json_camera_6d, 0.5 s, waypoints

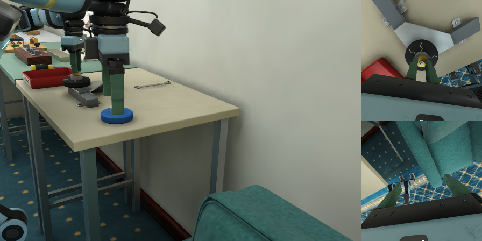R -130 -43 662, -3 94 35, 32 34 -88, 110. L -388 -194 1293, -3 94 35, -18 34 -92, 20. Base. Camera 380, 3 -94 -35
{"right": {"position": [-0.130, -0.043, 0.662], "rotation": [0.946, -0.083, 0.314, 0.323, 0.339, -0.884], "gripper": 0.110}, "left": {"position": [-0.388, -0.194, 1.293], "rotation": [0.982, 0.095, -0.162, -0.185, 0.335, -0.924], "gripper": 0.020}, "base": [0.000, 0.000, 0.000]}

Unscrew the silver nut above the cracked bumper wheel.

{"right": {"position": [-0.130, -0.043, 0.662], "rotation": [0.946, -0.083, 0.314, 0.323, 0.339, -0.884], "gripper": 0.110}, "left": {"position": [-0.388, -0.194, 1.293], "rotation": [0.983, 0.095, -0.159, -0.182, 0.336, -0.924], "gripper": 0.000}, "base": [0.000, 0.000, 0.000]}
